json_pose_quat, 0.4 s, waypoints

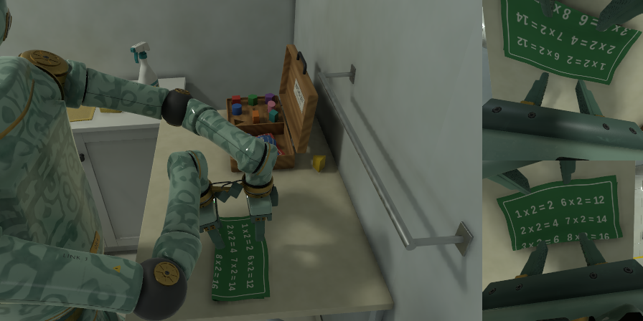R 409 68 84, 25 0 -97, 6 -100 2, 55. L 505 78 86, -1 -2 -100, -5 100 -2, 48. Base. Camera 447 -601 805, 3 80 -60, 100 -6 -4
{"right": {"position": [0.409, 0.068, 0.084], "rotation": [0.004, 0.992, 0.030, 0.125], "gripper": 0.055}, "left": {"position": [0.505, 0.078, 0.086], "rotation": [0.003, 0.026, -1.000, 0.010], "gripper": 0.048}, "base": [0.000, 0.000, 0.000]}

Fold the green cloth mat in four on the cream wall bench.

{"right": {"position": [0.410, 0.076, 0.083], "rotation": [-0.002, 0.992, 0.004, 0.129]}, "left": {"position": [0.508, 0.071, 0.084], "rotation": [0.002, 0.001, -1.000, 0.004]}}
